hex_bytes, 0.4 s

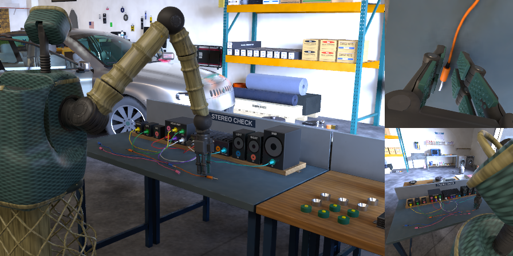R 61 672 2082, 4 100 -4, 56 1 83, 22. Camera 711, 0 22 98, 100 -1 0

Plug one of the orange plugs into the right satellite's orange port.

80E80D8EF800800800CEB
